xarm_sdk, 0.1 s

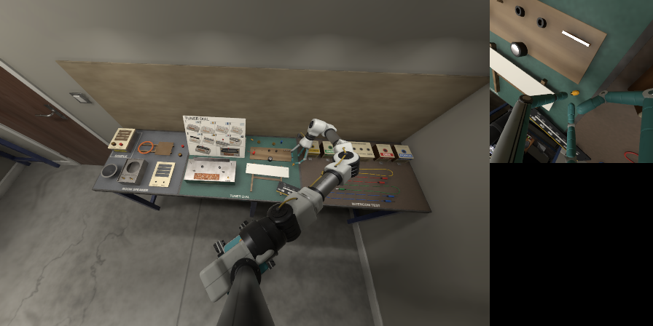R 285 -657 43, -14 42 -90, -68 -70 -22, 19, tips 0 -15 200, 14 8 146, -13 8 200. Base. Head -35 62. Camera 32 -51 1080, 38 -26 -89, -57 -82 -1
arm.set_servo_cartesian([285.2, -657.0, 43.4, -166.3, 22.5, -39.1])
arm.set_gripper_position(90)
arm.move_thumb(0.0, -15.5, 199.6)
arm.move_index(14.0, 8.3, 145.8)
arm.move_middle(-13.3, 7.6, 199.8)
base.move(0.0, 0.0, 0.0)
head.move(-34.7, 62.1)

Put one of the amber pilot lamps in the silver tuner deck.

arm.set_servo_cartesian([285.3, -656.7, 35.6, -166.4, 22.3, -39.1])
arm.set_gripper_position(91)
arm.move_thumb(0.0, -15.1, 199.6)
arm.move_index(14.3, 8.4, 146.4)
arm.move_middle(-13.4, 7.6, 199.8)
base.move(0.1, 0.0, 0.0)
head.move(-34.6, 62.2)
